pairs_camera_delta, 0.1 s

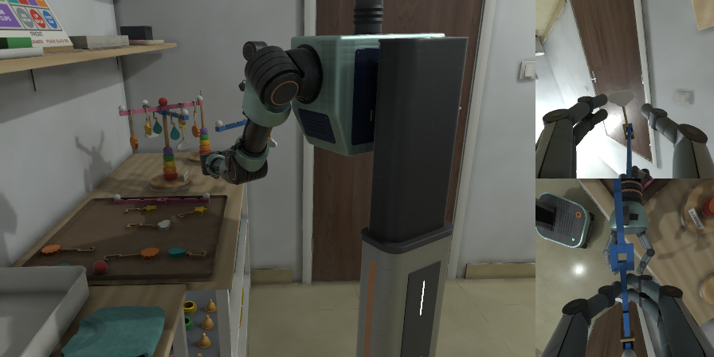R -45 -225 1540, -1 95 32, -81 -20 55, 2, tips 0 -10 145, 12 8 147, -12 9 146. L -48 -109 1593, 62 -25 74, -77 -39 51, 45, tips 0 31 145, 12 -31 146, -12 -31 147. Base. Camera 1390, -2 -94 -33

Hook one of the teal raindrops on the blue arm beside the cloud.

R: position x=+0 y=+0 z=+0 rotation rx=+0.1 ry=+0.0 rz=-0.5 grip=-2 thumb thumb_x=+0 thumb_y=+23 thumb_z=-12 index index_x=+0 index_y=-22 index_z=-12 middle middle_x=+0 middle_y=-20 middle_z=-11 | L: position x=-48 y=+24 z=-36 rotation rx=+10.4 ry=-2.2 rz=+16.6 grip=-5 thumb thumb_x=+0 thumb_y=-2 thumb_z=+0 index index_x=+0 index_y=+2 index_z=+0 middle middle_x=+0 middle_y=+2 middle_z=+0 | base forward=+0 left=+0 turn_left=+0.0
